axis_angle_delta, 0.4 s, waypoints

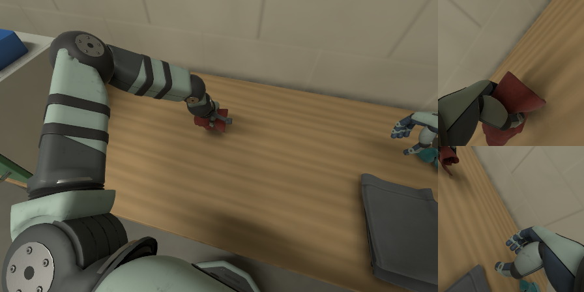R 575 -236 252, -1 0 -100, 90 43 -1, 36, tips 13 15 104, 18 63 106, 3 63 105, -11 64 102. L 579 276 79, 1 0 -100, -97 -23 -1, 25, tips 13 -21 104, 18 -59 105, 3 -59 105, -11 -54 103. Base. Head 26 54. Camera 121 32 652, 52 25 -82, 43 -90 0

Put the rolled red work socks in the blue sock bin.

right position: 0.0 0.1 0.0; rotation: -0.40 0.81 -0.43 0.2; gripper: 3.6; thumb: 0.0 0.0 0.0; index: 0.0 0.0 0.0; middle: 0.0 0.0 0.0; ring: 0.0 0.0 0.0
left position: -1.5 -0.3 4.6; gripper: 2.5; thumb: -0.1 0.0 0.0; index: 0.0 0.0 0.0; middle: 0.0 0.1 0.0; ring: 0.0 0.1 0.0
base: 0.0 0.0 0.0
